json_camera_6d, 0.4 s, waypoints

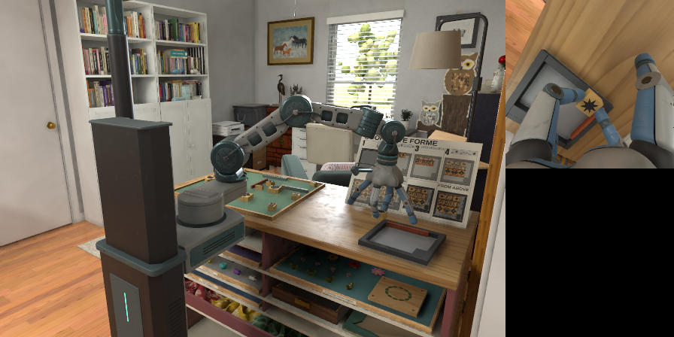R 410 137 1127, -2 96 28, 70 -18 69, 30, tips 0 -25 157, 105 0 152, 0 24 158, -105 0 152. Base. Camera 500, -1 -97 -26
{"arm": {"position": [0.410, 0.137, 1.127], "rotation": [-0.713, -0.214, 0.668, 0.701, -0.184, 0.689], "gripper": 0.030, "thumb": [0.000, -0.025, 0.157], "index": [0.105, 0.000, 0.152], "middle": [0.000, 0.024, 0.158], "ring": [-0.105, 0.000, 0.152]}, "base": [0.000, 0.000, 0.000]}

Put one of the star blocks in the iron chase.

{"arm": {"position": [0.435, 0.153, 1.120], "rotation": [-0.756, -0.197, 0.624, 0.654, -0.199, 0.730], "gripper": 0.015, "thumb": [0.000, -0.021, 0.156], "index": [0.105, 0.000, 0.152], "middle": [0.000, 0.017, 0.155], "ring": [-0.105, 0.000, 0.152]}, "base": [0.000, 0.000, 0.000]}
